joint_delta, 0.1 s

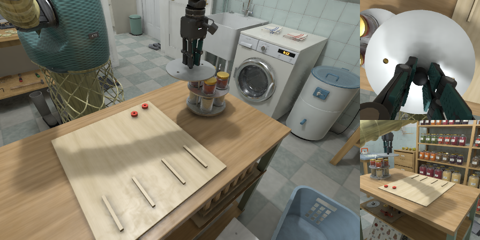R joints 113 24 72 84 112 85 -106, 819 -21 264, -1 0 -100, -30 -95 0, 21. Torso joints 631. Base. Camera 1171 -624 565, -41 64 -65, 82 57 3

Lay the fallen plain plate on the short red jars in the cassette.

R492451506457502498506494 B500500500
